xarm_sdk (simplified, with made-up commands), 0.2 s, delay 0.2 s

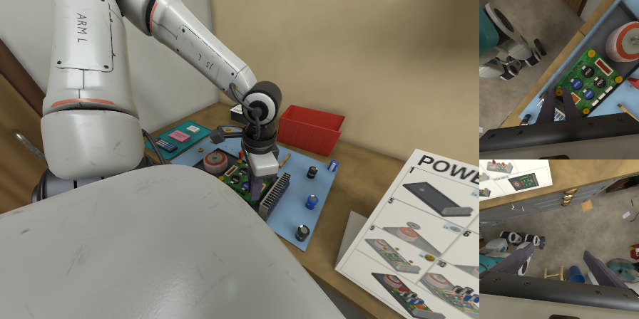R 275 -416 217, 0 0 -100, 0 -100 0, 128. L 295 281 66, 0 0 -100, 35 94 0, 17. Base. Head 58 42. Camera 115 71 439, 40 63 -67, 84 -54 0
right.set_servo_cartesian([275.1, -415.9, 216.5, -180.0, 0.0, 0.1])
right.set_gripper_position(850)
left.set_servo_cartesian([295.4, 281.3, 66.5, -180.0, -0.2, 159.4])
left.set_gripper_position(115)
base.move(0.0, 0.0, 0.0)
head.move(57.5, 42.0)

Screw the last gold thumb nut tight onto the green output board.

right.set_servo_cartesian([275.0, -416.1, 216.4, -180.0, 0.0, 0.1])
left.set_servo_cartesian([296.2, 282.2, 65.0, -180.0, -0.2, 159.4])
left.set_gripper_position(0)
head.move(57.4, 42.0)
